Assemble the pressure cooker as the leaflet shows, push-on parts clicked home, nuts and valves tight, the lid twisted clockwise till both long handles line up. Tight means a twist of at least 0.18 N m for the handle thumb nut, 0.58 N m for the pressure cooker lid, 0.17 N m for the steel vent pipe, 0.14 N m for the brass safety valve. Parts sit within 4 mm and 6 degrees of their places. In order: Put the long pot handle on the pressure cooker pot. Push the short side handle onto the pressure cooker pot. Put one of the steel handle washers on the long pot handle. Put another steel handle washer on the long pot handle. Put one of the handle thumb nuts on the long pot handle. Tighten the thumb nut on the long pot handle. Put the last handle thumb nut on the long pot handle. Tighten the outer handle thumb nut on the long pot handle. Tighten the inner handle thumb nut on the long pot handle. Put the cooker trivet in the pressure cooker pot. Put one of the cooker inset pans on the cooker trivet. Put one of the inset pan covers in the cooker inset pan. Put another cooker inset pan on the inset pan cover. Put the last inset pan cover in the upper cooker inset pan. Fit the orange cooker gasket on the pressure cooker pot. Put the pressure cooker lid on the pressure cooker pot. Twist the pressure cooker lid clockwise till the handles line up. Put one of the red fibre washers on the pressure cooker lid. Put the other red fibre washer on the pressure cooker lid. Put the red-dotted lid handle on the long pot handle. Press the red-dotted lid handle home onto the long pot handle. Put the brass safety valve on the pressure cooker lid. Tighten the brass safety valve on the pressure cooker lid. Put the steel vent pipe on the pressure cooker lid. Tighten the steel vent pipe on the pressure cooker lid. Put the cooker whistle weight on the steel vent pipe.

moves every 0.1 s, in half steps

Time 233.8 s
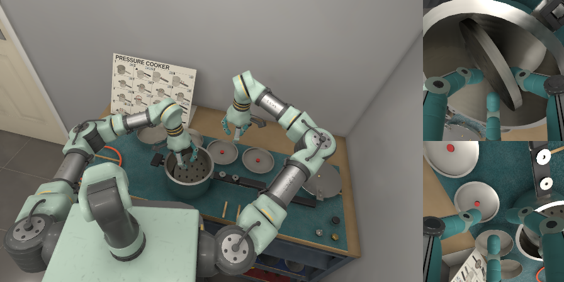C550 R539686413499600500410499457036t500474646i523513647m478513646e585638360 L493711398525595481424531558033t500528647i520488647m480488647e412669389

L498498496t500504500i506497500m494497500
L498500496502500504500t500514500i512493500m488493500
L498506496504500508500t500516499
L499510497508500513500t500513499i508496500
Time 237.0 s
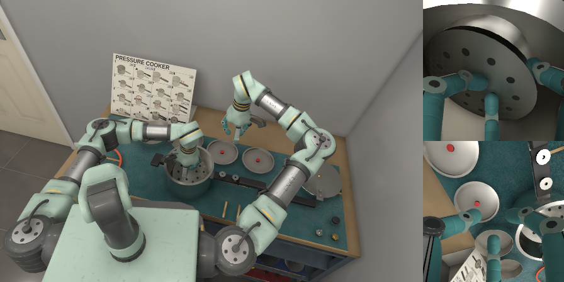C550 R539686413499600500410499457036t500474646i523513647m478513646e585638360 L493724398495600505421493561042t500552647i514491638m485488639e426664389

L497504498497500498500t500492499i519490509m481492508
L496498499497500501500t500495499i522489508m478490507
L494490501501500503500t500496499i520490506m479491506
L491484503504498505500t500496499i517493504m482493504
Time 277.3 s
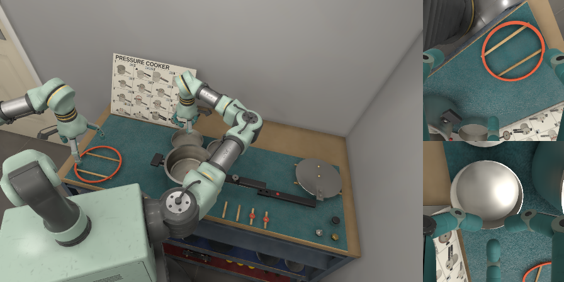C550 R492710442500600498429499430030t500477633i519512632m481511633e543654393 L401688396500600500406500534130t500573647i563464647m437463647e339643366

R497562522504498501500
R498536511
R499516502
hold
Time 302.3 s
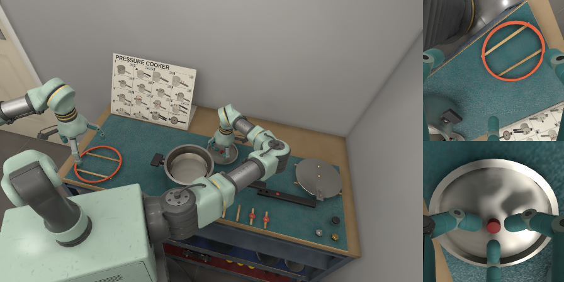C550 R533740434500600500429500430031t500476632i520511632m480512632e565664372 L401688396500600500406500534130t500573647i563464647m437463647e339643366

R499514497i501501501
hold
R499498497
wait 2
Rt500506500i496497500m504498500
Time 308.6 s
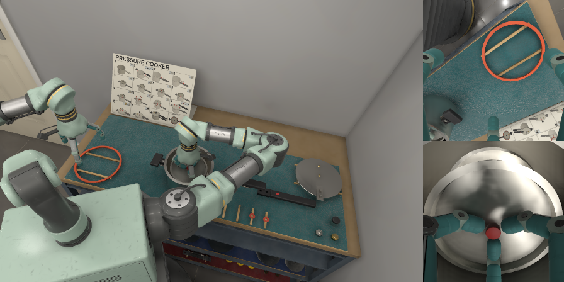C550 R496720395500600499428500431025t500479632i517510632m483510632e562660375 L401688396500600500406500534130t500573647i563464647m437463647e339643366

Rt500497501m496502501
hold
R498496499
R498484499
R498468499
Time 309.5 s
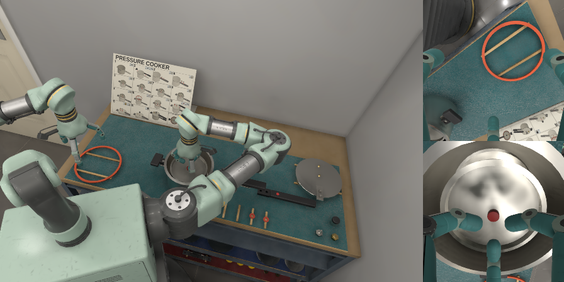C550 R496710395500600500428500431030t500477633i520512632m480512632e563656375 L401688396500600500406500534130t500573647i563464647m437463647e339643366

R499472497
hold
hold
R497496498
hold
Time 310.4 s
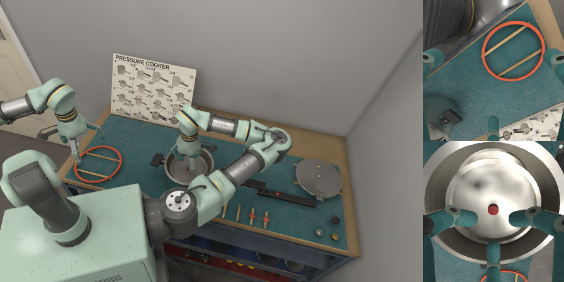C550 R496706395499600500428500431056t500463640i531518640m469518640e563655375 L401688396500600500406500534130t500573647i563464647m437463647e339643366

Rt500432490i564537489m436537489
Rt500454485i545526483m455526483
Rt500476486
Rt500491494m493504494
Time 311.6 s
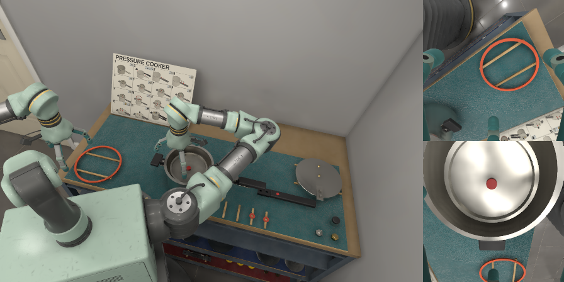C550 R484701398499600500428500430142t500412643i579545641m421545641e552653386 L388688389500600500406500534130t500573647i563464647m437463647e327643357

R356498520t500508504i490494505m509495506 L380498430
R354500522t500507502i490494503m509495503 L382496429
R357500521t500506501m507495502 L382496429
R357502521t500505500 L385496431
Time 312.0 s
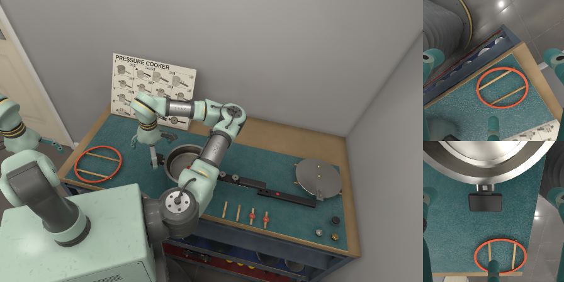C550 R458701402500600500428500430140t500421647i567538646m432539647e527654402 L367688377500600501406500534130t500573647i563464647m437463647e311643338

R357510521502498501500t500503502i485492504m514492504 L395498438
R359520522t500498500i500501500m501500500 L411498446
R362532522t500506502i491495502m510495502 L433498459
R366542522t500520503i478487502m523487502 L456498472
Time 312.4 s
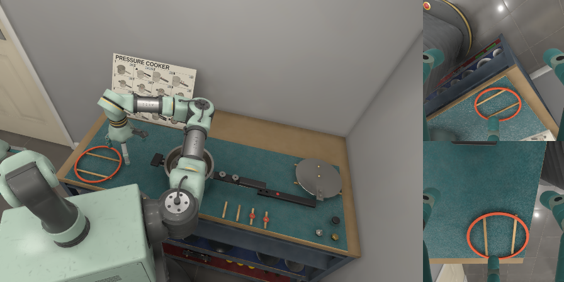C550 R432704407500600500429500430129t500424648i561535648m439535648e502655408 L349688367501600501406500534130t500573647i563464647m437463647e301644318

R366548522t500502500i500499500m501500500 L480496486
R370548523t500493497i512506497m489507497 L495496494
R380544520501498503500m482510496
R395538518t500495498i510506497
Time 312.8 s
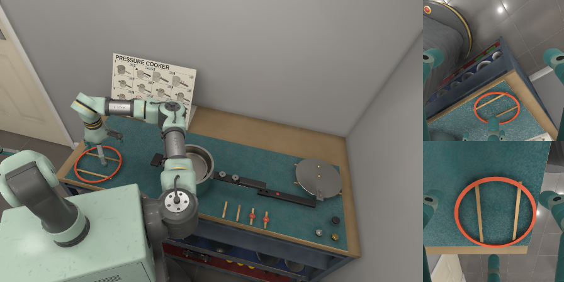C550 R408713411500600500429500430130t500425647i562535648m438536648e478660407 L346688366500600500406500534130t500573647i563464647m437463647e300644315

R422528512
R448518508
R476508503
hold
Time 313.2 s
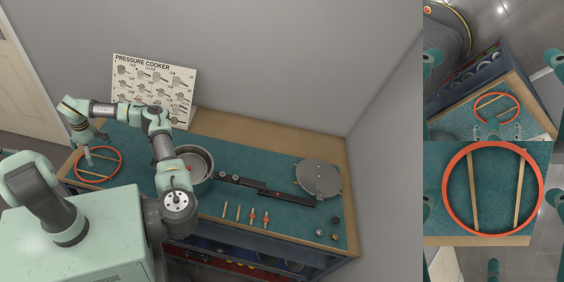C550 R397717413500600500429500429136t500424646i566538647m434538647e467662404 L346688366500600500406500534130t500573647i563464647m437463647e300644315

hold
L503498499
hold
hold
hold
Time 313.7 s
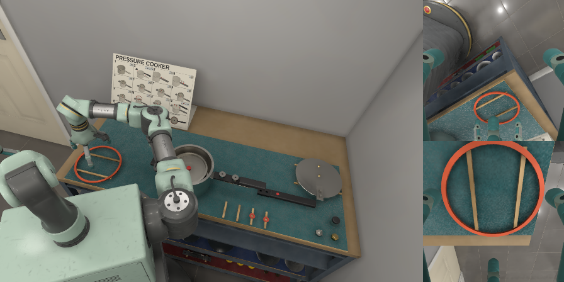C550 R396717413499600500429500429136t500424646i566538647m434538647e467662404 L346688366500600500406500534130t500573647i563464647m437463647e300644315

R504498501 L504496498
R506498499 L506496499
R506498499
hold
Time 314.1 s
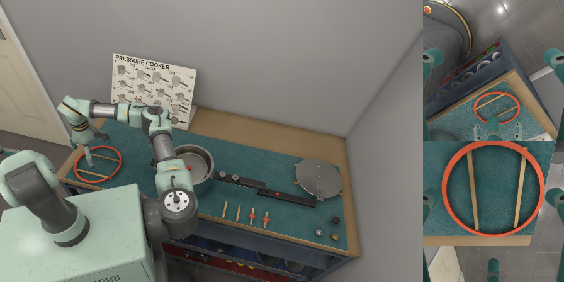C550 R397717413499600500429500429136t500424646i566538647m434538647e467662404 L347688366500600500406500534130t500573647i563464647m437463647e300644315

hold
R504510498t500501500i499500500m501500500
R504526498t500506501i494497502m506497502
R506552499501500498500t500501500i499500500m501500500
R506568499t500506501i493496502m507496502
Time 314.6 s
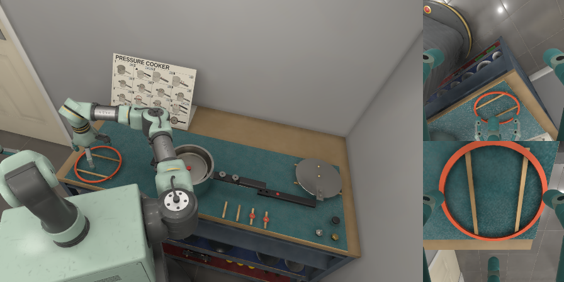C550 R397722413499600500429500429129t500427647i563536648m437536648e467665404 L347688366500600500406500534130t500573647i563464647m437463647e300644316

R507576497t500510502i487492502m513492502
R505572496t500499500i502501499m498501499
R504556498500500500500m494503498
R504538498
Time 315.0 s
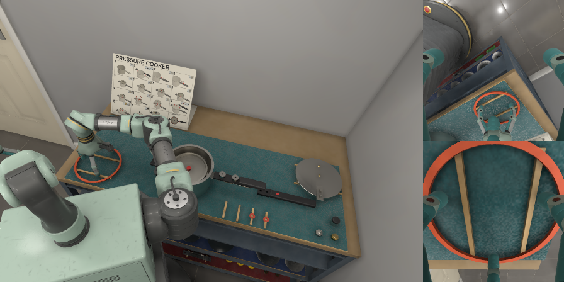C550 R398735413500600500429500429125t500429648i560535648m440535648e467673403 L347688366500600500406500534130t500573647i563464647m437463647e300644316

R501518498t500497499
hold
hold
R504498498
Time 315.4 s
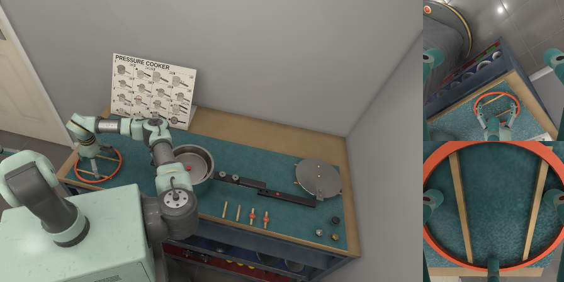C550 R398738413500600500429501429132t500426647i564537647m436537647e467675402 L347688366500600500406500534130t500573647i563464647m437463647e300644315

hold
Rt500496500i503502500m497502500
Rt500490499i509505499m491505499
hold
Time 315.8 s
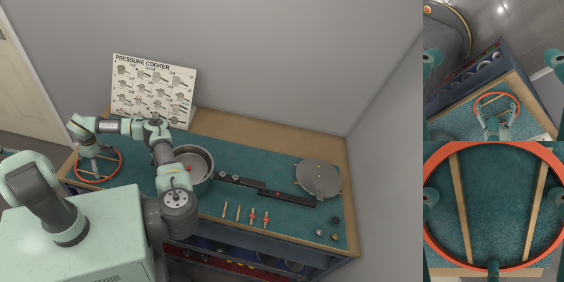C550 R398738413500600500429500429142t500419646i570540646m430540646e467675402 L347688366500600500406500534130t500573647i563464647m437463647e300644315

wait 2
Rt500497499m497502499
Ri503502498
Rt500496498m496503498
Ri504503498
Rt500495498
Rt500495498i505503498m495503497
Rm495504497
Rt500494497i505504497m494504497
Ri506504497
Rm493505497
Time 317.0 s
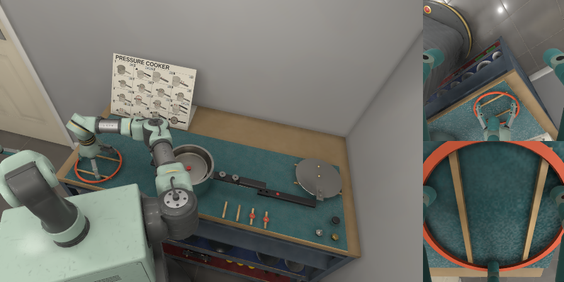C550 R398738413500600500429500429142t500418646i571541647m429541647e467675402 L347688366500600500406500534130t500573647i563464647m437463647e300644316

Rt500493497i506505496m493505496
Ri507505496
hold
Rt500494498i508505496m492506496
Rm492506495
Rt500495498i508506495m491506495
Rt500495498i509506495
Rm490506494
Rt500495498
Rt500496498i510506495m490506494
Rm489506494
Ri510505494
Rt500496499i510505494
Ri511505494m488505494
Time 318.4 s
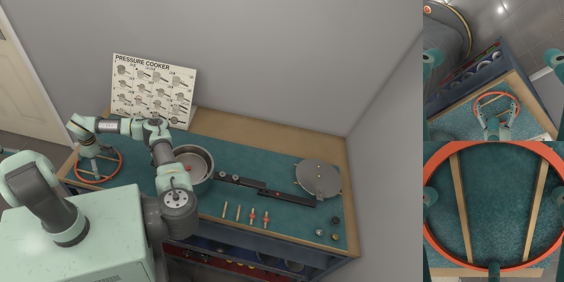C550 R398738413501600501430501429142t500420647i571542646m429542646e467675402 L347688366500600500406500534130t500573647i563464647m437463647e300644315

hold
Rt500497499m487505494
Ri512505494
Ri512504494
Rm486505493
Ri513504493
Ri513504493
hold
Rm486504492
Ri514505493
hold
Rm486504492
Ri514505492
hold
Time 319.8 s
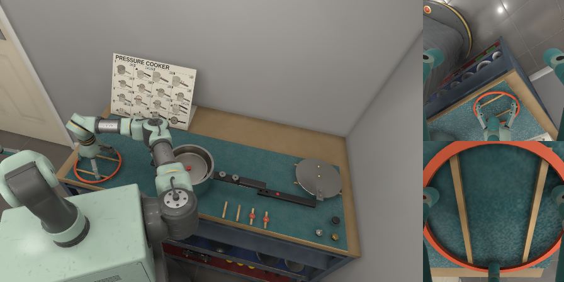C550 R398738413501600501429501429142t500421647i572541646m428542646e467675402 L347688366500600500406500534130t500573647i563464647m437463647e300644316

hold
Rm485504492
Ri515506492
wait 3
Ri515507491
Ri516507491
hold
R501496498m485504492
R501488498
R504478498
R512462496t500496499i516507490
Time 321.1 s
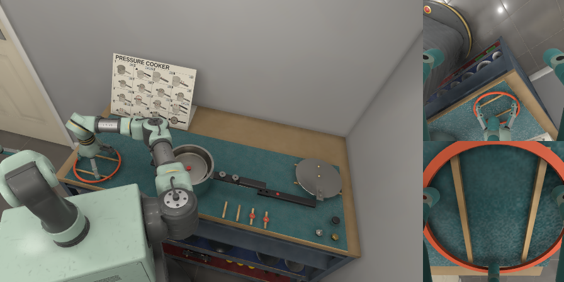C550 R398736413500600500429501429142t500422647i572541646m428542645e467674402 L347688366500600500406500534130t500573647i563464647m437463647e300644316

R525452495m484503493
R549440492500498500500i517507490
R574436488t500495498
R596426483t500494498i517508490m486503492
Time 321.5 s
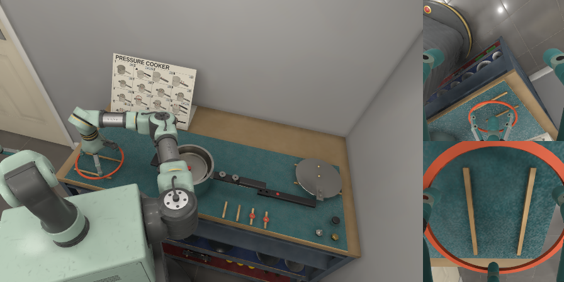C550 R405727412500600501430501429142t500423648i572541646m426542646e475668405 L347688366500600500406500534130t500573647i563464647m437463647e300644316

R610422481500498500500
R618416479i517508490
R621418479498498499500t500493497i517508490
R624422478498498499500m487504492
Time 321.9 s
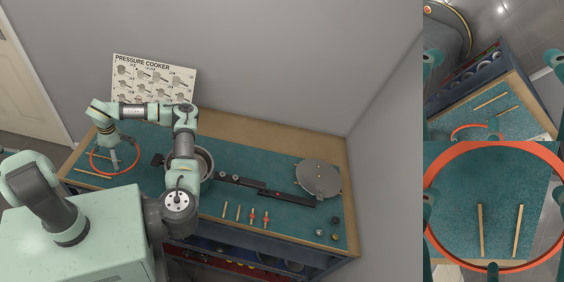C550 R425713408500600501431501428142t500423648i572542646m426542646e495660408 L347688366500600500406500534130t500573647i563464647m437463647e300644315

R627428478t500492497
R632442477498496499500i517508490
R638456476
R642472476t500492497
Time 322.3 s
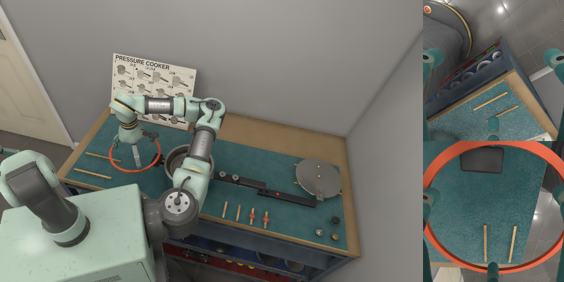C550 R447703404500600501432501427142t500422648i573541646m427541645e517653405 L347688366500600500406500534130t500573647i563464647m437463647e300644315

R643484474498498499500i517509490
R643492474t500491497
R643496474500496500500
R635496476
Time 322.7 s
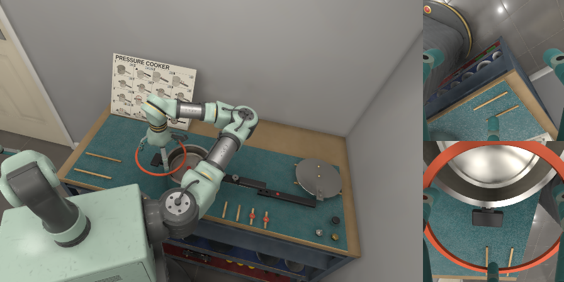C550 R473701400500600501433500426142t500422648i573541646m427541645e542652394 L347688366500600500406500534130t500573647i563464647m437463647e300644315

R625498476t500491496i516510489m487505493
R605502482498498499500
R583510484t500490496
R553516490t500490496m487506493
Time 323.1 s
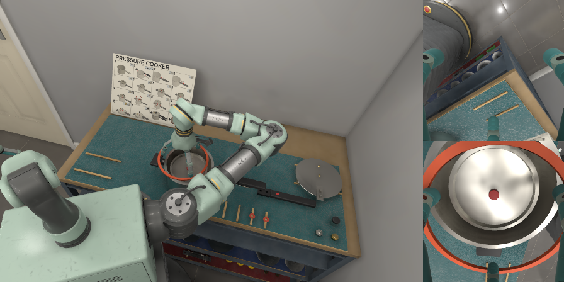C550 R493702396499600500434500425142t500422647i573541646m427541645e560651378 L347688366500600500406500534130t500573647i563464647m437463647e300644315

R527520492i516510489
R509514497
hold
Ri516510489
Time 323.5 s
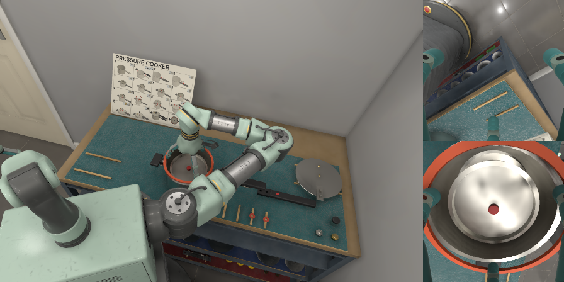C550 R496705395500600500434500425142t500423647i573542646m427542645e563653375 L347688366500600500406500534130t500573647i563464647m437463647e300644315

hold
hold
Ri516510489
hold
R498498499
Rm488506493
R498498499
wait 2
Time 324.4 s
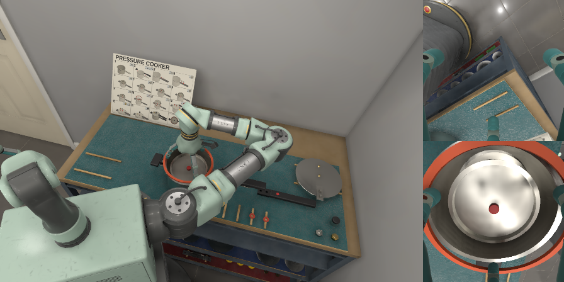C550 R496705396500600500434500425142t500423647i573542645m427542645e563653375 L347688366500600500406500534130t500573647i563464647m437463647e300644315

R502506501503500499500
R505512503504500498500
R506516502504500498500
R504514501i516510489
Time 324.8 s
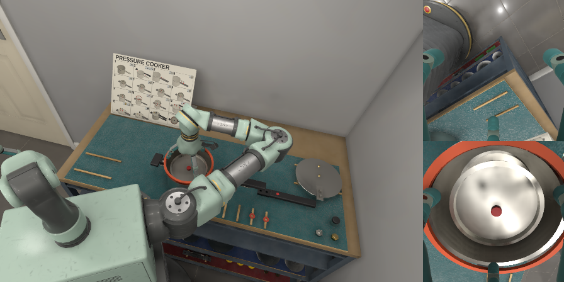C550 R497707396501600502434502425142t500423647i573542645m427542645e563653375 L347688366500600500406500534130t500573647i563464647m437463647e300644315

hold
hold
R499502497
Rm488506494
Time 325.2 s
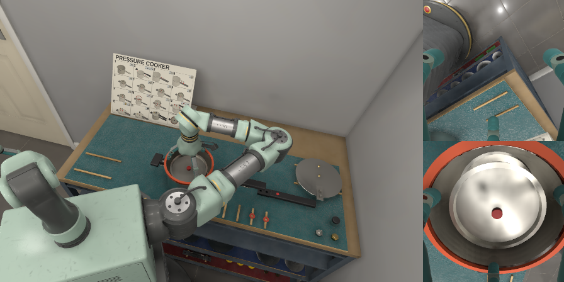C550 R497708396501600502434502425142t500423647i573542645m427542645e563654375 L347688366500600500406500534130t500573647i563464647m437463647e300644315

Ri516511490
hold
Rt500497499i508506496m498500498
Rt500501499i494497500m504497499
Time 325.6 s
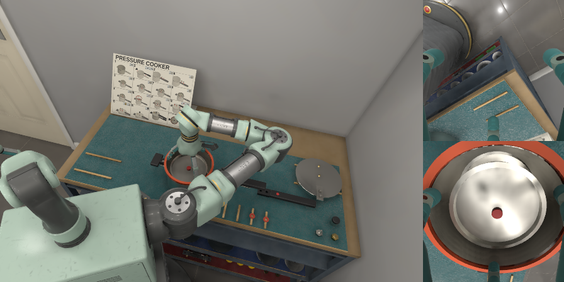C550 R497708397501600502434502425142t500423647i574542645m428542646e563654375 L347688366500600500406500534130t500573647i563464647m437463647e300644315

Rt500502499i494497501m505496500
Ri491495502m506496501
Rt500503500i491495502m507496501
Rt500501501i493496503m503498501
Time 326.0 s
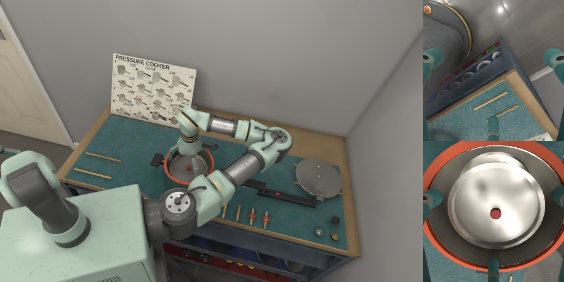C550 R497708396501600501434501425137t500426647i570540645m435538647e563654375 L347688366500600500406500534130t500573647i563464647m437463647e300644315

Rt500515503i473485506m523487504
Rt500533502i453473501m545474499
Rt500541499i446469493m554469492
Rt500486497i516509496m483510496
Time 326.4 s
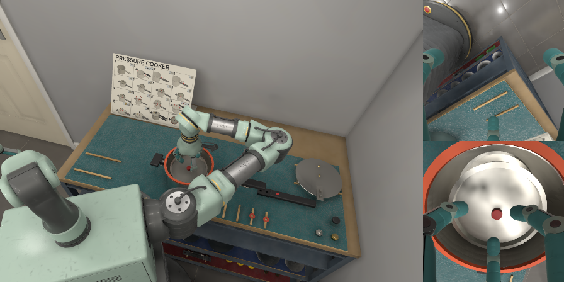C550 R497708396501600502434502425043t500461649i522512646m479512646e563654375 L347688366500600500406500534130t500573647i563464647m437463647e300644315

Rm464521499
hold
hold
hold
